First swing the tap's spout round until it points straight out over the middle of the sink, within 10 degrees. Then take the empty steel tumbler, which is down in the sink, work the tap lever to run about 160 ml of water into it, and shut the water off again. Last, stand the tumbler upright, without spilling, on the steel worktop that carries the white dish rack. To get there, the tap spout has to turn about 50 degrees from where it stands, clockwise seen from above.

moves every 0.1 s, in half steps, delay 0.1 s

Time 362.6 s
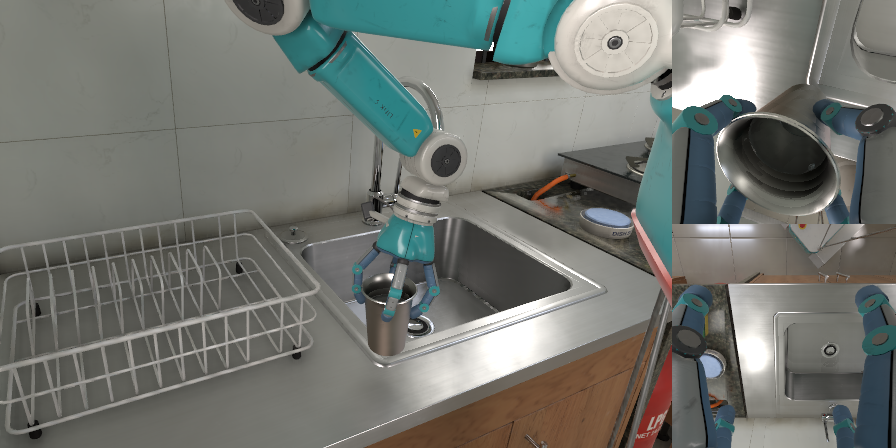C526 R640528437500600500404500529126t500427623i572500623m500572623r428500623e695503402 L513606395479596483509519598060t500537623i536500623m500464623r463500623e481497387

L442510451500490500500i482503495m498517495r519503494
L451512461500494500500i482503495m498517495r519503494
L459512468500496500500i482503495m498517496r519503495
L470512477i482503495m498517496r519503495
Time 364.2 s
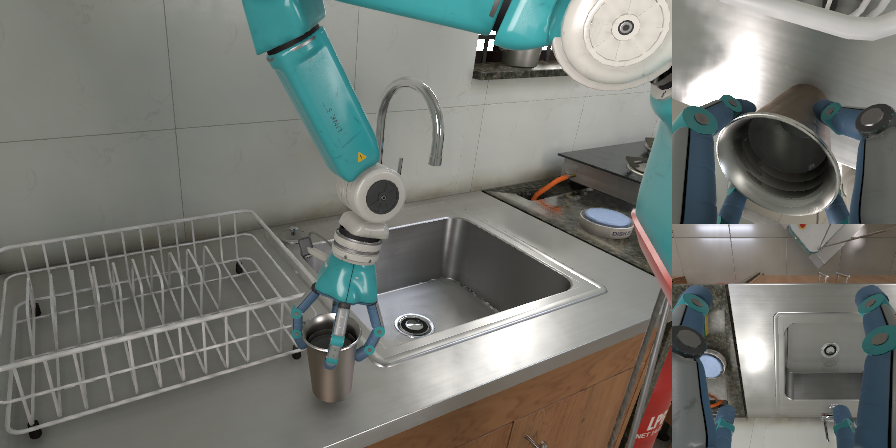C526 R640528437500600500404500529126t500427623i572500623m500572623r428500623e695503402 L498612382481596482502519598060t500537623i536500623m500464623r463500623e480495383

L498506499i483503495m498517495r520503494
L500506500i483503495m498517495r520503494
L501506498i483503495m498517496r520503494
L501506498i483503495m498517496r520503494
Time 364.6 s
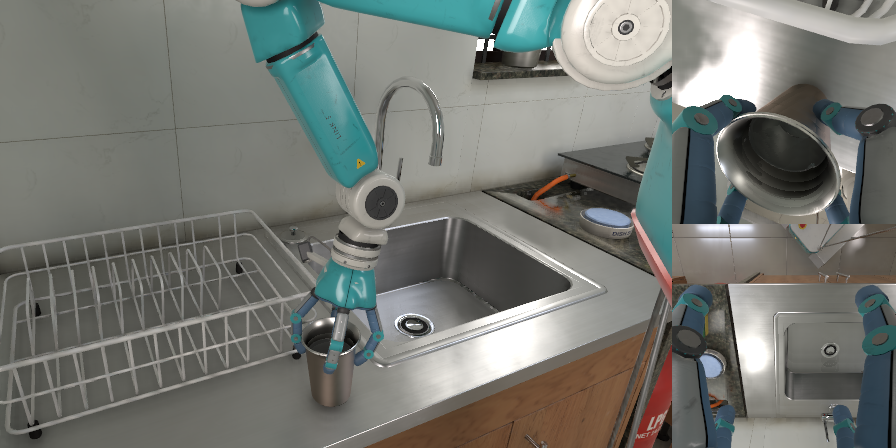C526 R640528437500600500404500529126t500427623i572500623m500572623r428500623e695503402 L498614383481596482502519598060t500537623i536500623m500464623r463500623e479497383

L501506498i483503495m498517496r520503494
L500508500i483503495m498517495r520503494
L501496498i483503495m498516495r520503494
Li484503496m498516496r520503494
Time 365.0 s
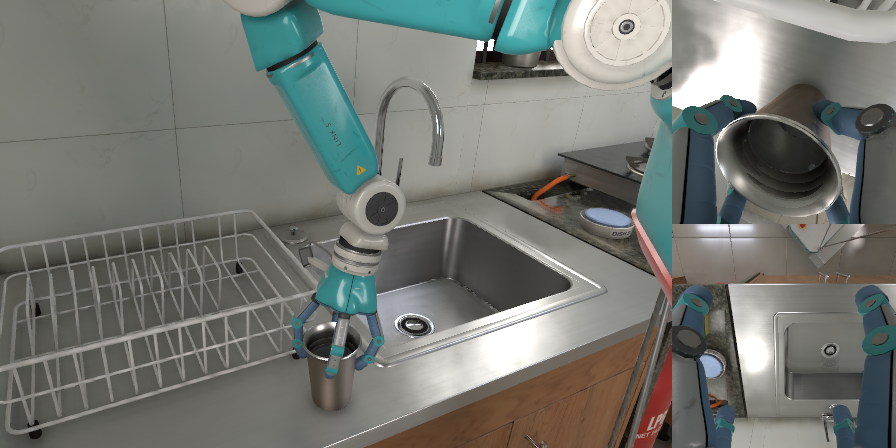C526 R640528437500600500404500529126t500427623i572500623m500572623r428500623e695503402 L498616383481596482502519598059t500537623i536500623m500464623r463500623e479499383

Li484503496m498516496r520503494
Li484503496m498516496r520503494
L500496500i484504496m498516496r520503494
Li484504496m498516496r520503494
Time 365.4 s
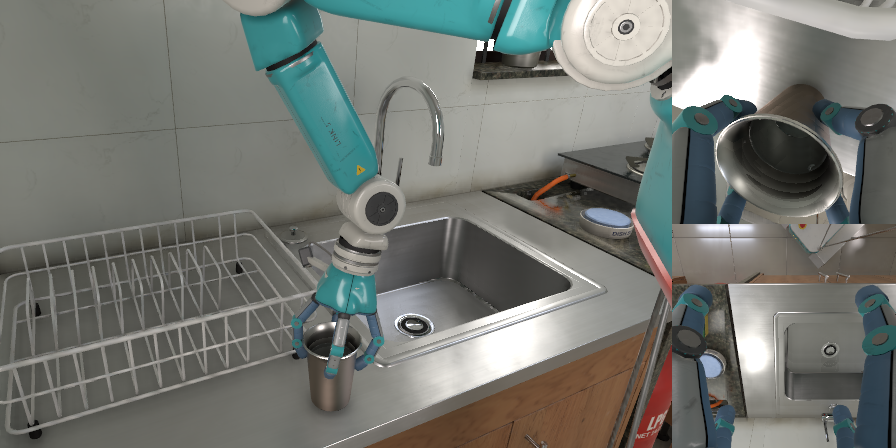C526 R640528437500600500404500529126t500427623i572500623m500572623r428500623e695503402 L498616382481596482502519598059t500537623i536500623m500464623r463500623e479498383

Lt500489497i486503496m498514496r517503495
Lt500495499i494501499m499506499r507501499
Lt500501500i501500500m500499500r499500500
Lt500502500i502500500m500498500r498500500
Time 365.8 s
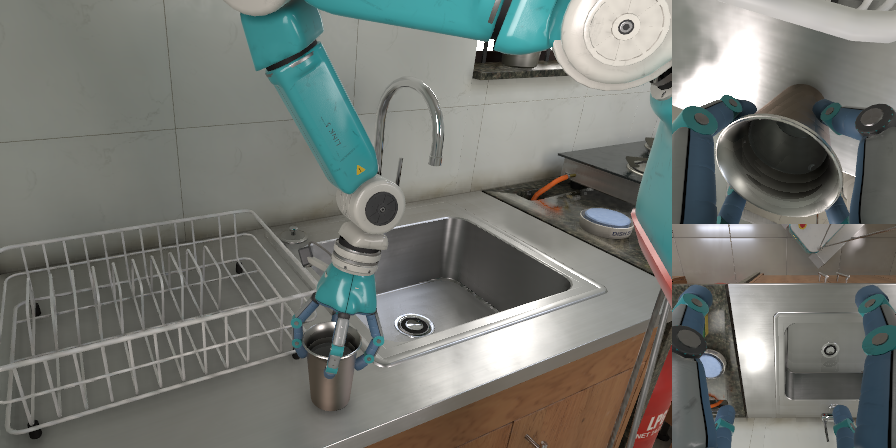C526 R640528437500600500404500529126t500427623i572500623m500572623r428500623e695503402 L498616382481596482502519598060t500537623i536500623m500464623r463500623e479498383

Lt500503500i503500500m500497500r497500500
Lt500504500i504500500m500496500r497500500
Lt500510500i511500500m500489500r490500500
Lt500511500i513500500m500484500r488500500
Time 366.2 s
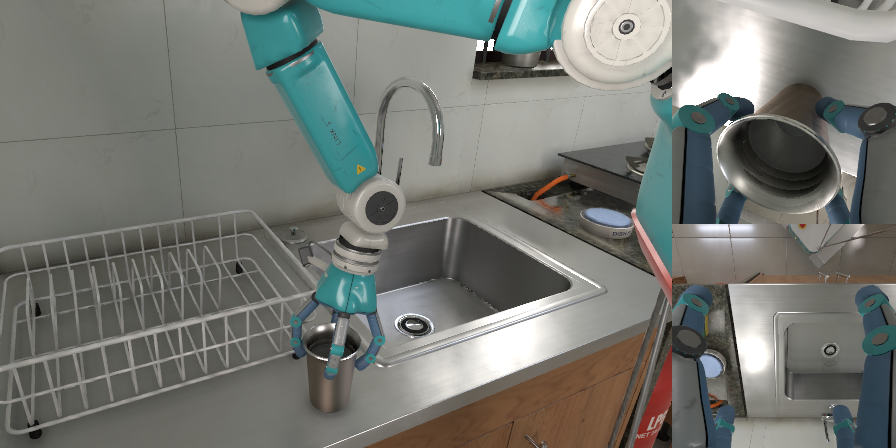C526 R640528437500600500404500529126t500427623i572500623m500572623r428500623e695503402 L498615382481596482502519598066t500540623i539500623m500461623r460500623e479498383

Lm500489500
Li506500500
Lm500499500
hold
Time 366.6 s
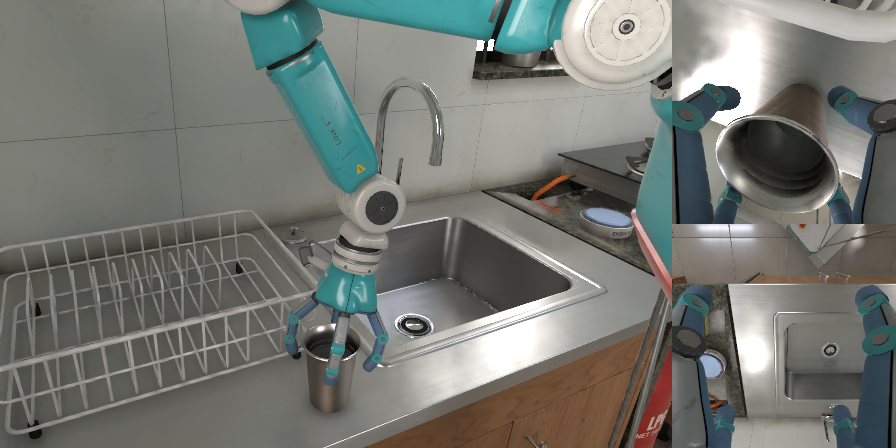C526 R640528437500600500404500529126t500427623i572500623m500572623r428500623e695503402 L498615383481596482502519598089t500551623i551500623m500448623r449500623e479498383

Lt500502500i502500500r498500500
L499492497
L499482497t500502500i502500500m500499500r498500500
L504464501
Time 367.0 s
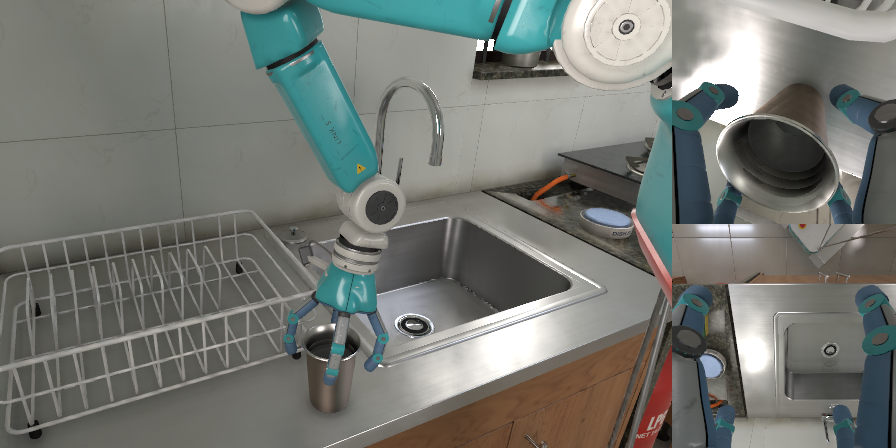C526 R640528437500600500404500529126t500427623i572500623m500572623r428500623e695503402 L498615382481596482502519598091t500552623i552500623m500448623r448500623e479497383

L510448506
L523438518m500499500
L537434530
L553434541
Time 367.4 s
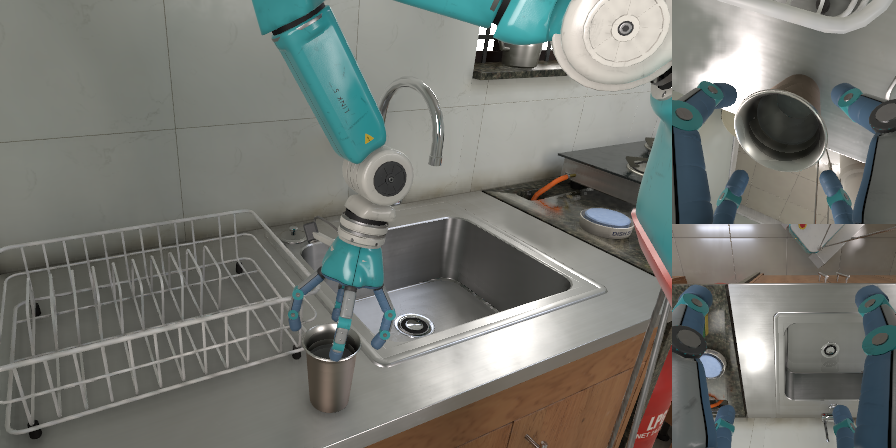C526 R640528437500600500404500530126t500427623i572500623m500572623r428500623e695503402 L502603386481596482502519598093t500553623i553500623m500447623r447500623e482486383

L562434549
L559442545
L550454537
L537466530
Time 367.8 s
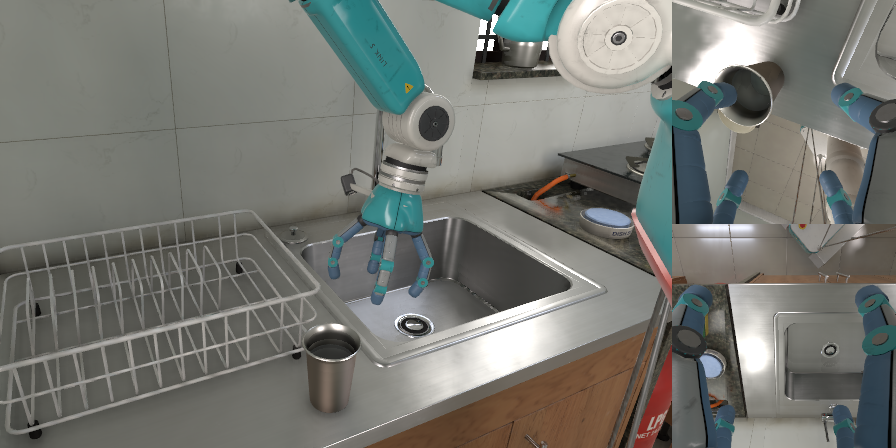C526 R640528437500600500404500529126t500427623i572500623m500572623r428500623e695503402 L514590396481596482501519598093t500553623i553500623m500447623r447500623e483483384

L526474521
L517484511
L507492503
hold
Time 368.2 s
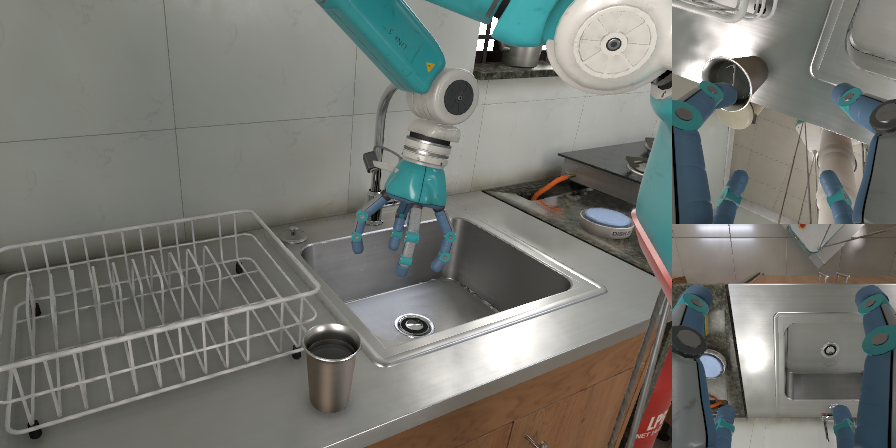C526 R640528437500600500404500529126t500427623i572500623m500572623r428500623e695503402 L520586400481596482501519598093t500553623i553500623m500447623r447500623e483484385

L498498499
hold
hold
hold
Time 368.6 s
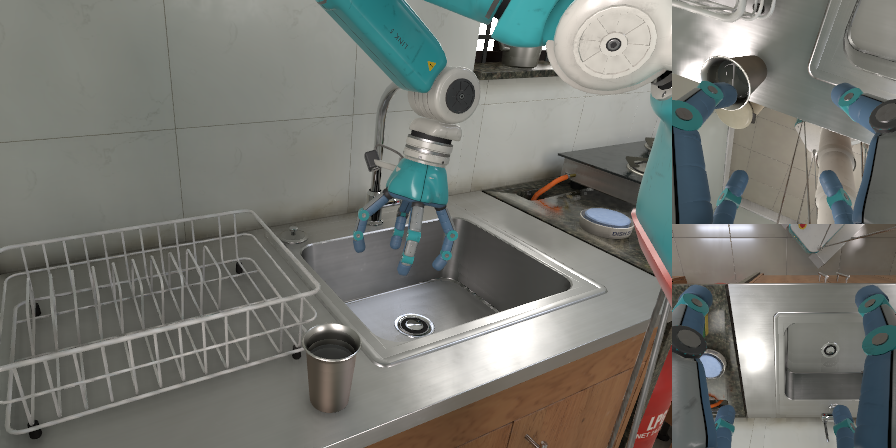C526 R640528437500600500404500529126t500427623i572500623m500572623r428500623e695503402 L520586400481596482501519598093t500553623i553500623m500447623r447500623e483484385

hold
hold
hold
hold
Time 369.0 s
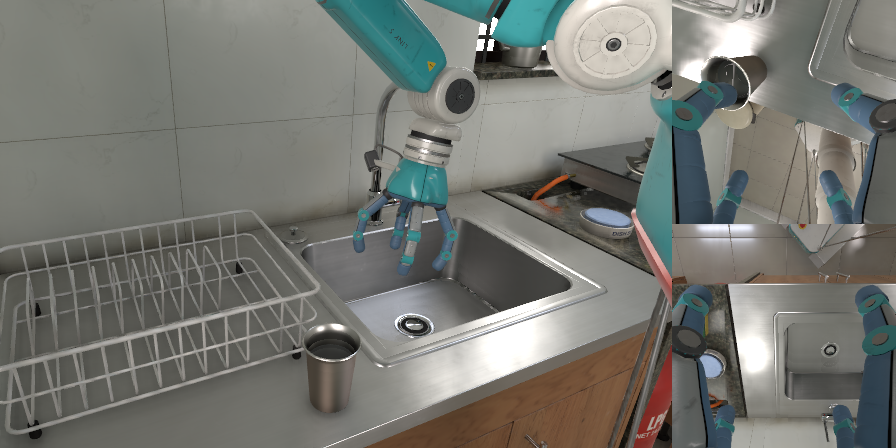C526 R640528437500600500404500529126t500427623i572500623m500572623r428500623e695503402 L520586400481596482501519598093t500553623i553500623m500447623r447500623e483484385

hold
hold
hold
hold
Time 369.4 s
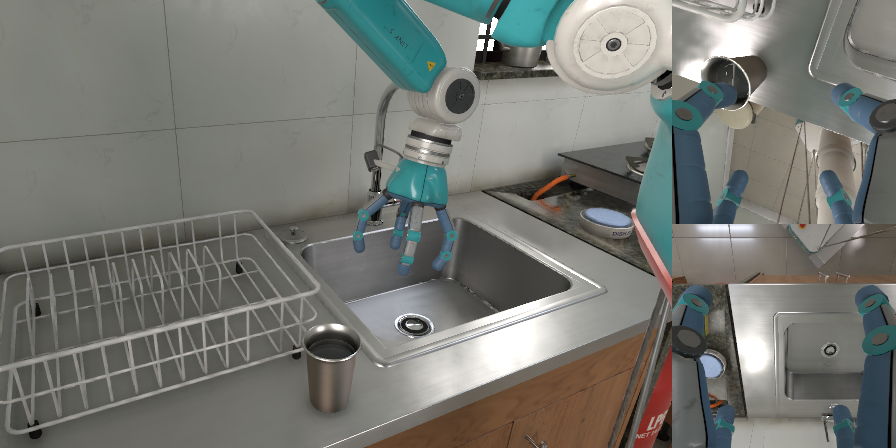C526 R640528437500600500404500529126t500427623i572500623m500572623r428500623e695503402 L520586400481596482501519598093t500553623i553500623m500447623r447500623e483484385

hold
hold
hold
hold
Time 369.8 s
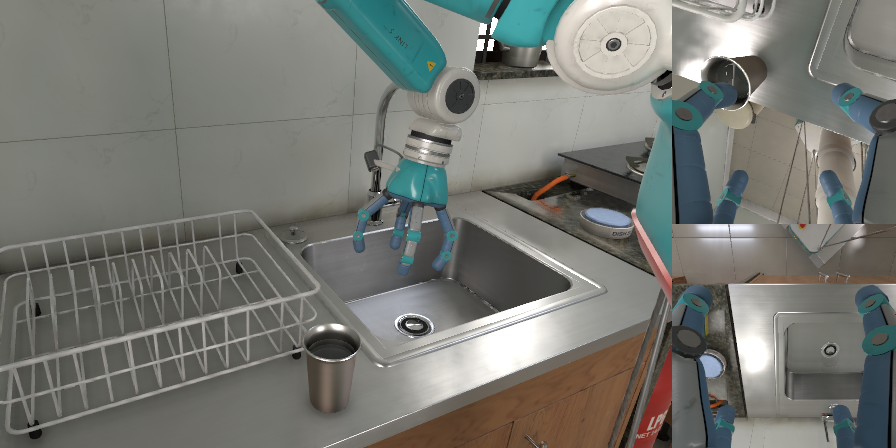C526 R640528437500600500404500529126t500427623i572500623m500572623r428500623e695503402 L520586400481596482501519598093t500553623i553500623m500447623r447500623e483484385

done
